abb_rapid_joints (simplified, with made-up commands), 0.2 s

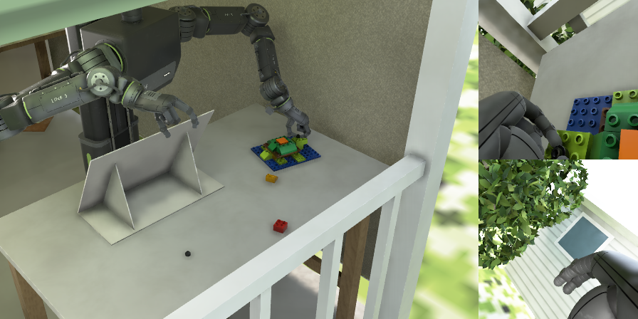R joints 126 98 -103 128 78 -48 23, 468 -342 414, 48 13 -87, 84 22 50, 69, tips 13 -1 104, 20 80 105, 5 80 105, -8 34 55, -18 33 50. L joints 72 70 -109 113 20 -51 93, 471 329 44, 4 1 -100, -97 -25 -4, 5, tips 15 -26 89, 15 -50 92, 6 -37 54, -9 -35 48, -18 -35 44. Torso joints 763. Base. Camera 1177 -1262 1077, -43 72 -55, 86 51 0
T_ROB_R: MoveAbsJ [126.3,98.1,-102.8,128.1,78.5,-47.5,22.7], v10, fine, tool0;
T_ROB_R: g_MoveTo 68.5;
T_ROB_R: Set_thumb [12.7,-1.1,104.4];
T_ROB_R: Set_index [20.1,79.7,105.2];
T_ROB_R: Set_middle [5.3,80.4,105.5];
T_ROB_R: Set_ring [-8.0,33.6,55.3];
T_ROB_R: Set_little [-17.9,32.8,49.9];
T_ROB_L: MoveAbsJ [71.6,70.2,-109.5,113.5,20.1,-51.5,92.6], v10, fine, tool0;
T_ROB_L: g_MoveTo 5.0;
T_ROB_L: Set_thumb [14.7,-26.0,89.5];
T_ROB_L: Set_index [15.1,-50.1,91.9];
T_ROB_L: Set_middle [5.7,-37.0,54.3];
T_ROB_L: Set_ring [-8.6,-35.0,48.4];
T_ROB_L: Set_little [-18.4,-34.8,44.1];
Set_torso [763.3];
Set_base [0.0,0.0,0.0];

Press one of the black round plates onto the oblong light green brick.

T_ROB_R: MoveAbsJ [126.4,98.0,-102.7,128.0,78.5,-47.6,22.7], v10, fine, tool0;
T_ROB_R: g_MoveTo 68.8;
T_ROB_R: Set_thumb [12.6,-1.0,104.4];
T_ROB_R: Set_middle [5.3,80.7,105.6];
T_ROB_R: Set_ring [-8.0,33.5,55.3];
T_ROB_R: Set_little [-17.7,32.9,50.0];
T_ROB_L: MoveAbsJ [72.1,70.3,-109.7,113.6,20.5,-51.6,92.4], v10, fine, tool0;
T_ROB_L: g_MoveTo 6.4;
T_ROB_L: Set_thumb [14.7,-24.5,89.5];
T_ROB_L: Set_index [15.1,-51.6,91.9];
T_ROB_L: Set_middle [5.7,-37.0,55.0];
T_ROB_L: Set_ring [-8.7,-35.0,48.2];
T_ROB_L: Set_little [-17.9,-34.7,44.8];
Set_base [-0.1,0.1,0.0];
